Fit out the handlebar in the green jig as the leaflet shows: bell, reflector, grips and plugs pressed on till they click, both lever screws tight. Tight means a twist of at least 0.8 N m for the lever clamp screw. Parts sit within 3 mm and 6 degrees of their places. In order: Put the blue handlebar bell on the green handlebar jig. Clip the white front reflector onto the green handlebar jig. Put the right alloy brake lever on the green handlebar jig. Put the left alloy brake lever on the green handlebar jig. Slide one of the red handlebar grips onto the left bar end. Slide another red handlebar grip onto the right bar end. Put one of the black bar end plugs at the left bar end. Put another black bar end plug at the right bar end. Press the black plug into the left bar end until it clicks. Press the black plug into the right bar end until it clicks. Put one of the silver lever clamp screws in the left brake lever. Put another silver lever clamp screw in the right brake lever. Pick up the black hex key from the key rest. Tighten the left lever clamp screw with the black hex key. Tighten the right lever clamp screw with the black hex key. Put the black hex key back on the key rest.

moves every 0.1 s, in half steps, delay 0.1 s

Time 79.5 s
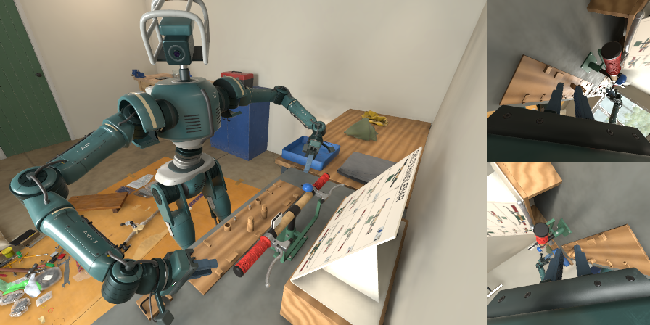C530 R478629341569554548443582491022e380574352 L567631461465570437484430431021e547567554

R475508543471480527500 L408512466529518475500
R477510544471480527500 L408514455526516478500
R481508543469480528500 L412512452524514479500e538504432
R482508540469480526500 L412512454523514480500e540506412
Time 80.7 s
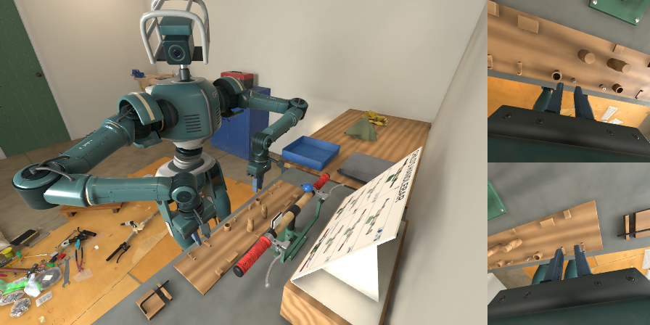C530 R468633367509599510431514429022e389571349 L511639436496600495438494422021e559571496

R497502516487492511500 L485536493
R499500509491496505500 L498524501500500500500
hold
hold
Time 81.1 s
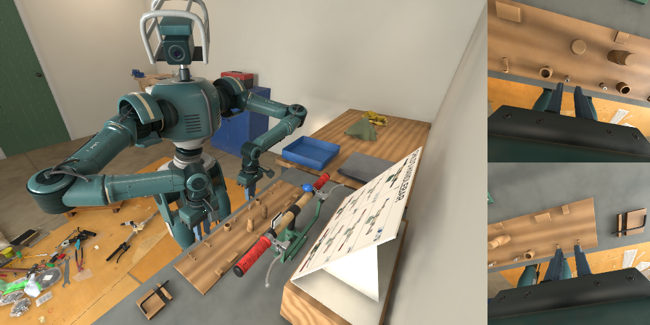C530 R467633370500600500435500424022e396572347 L505646433500600500435500424021e556575486

hold
L503516501
L503532503
L501542504
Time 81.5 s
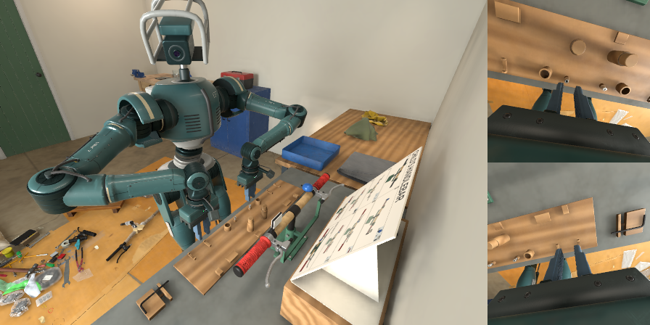C530 R467633370500600500435500424022e396572347 L505647433500600500435500424021e556575486

L501542504
L501538504
L501530502
L500518500
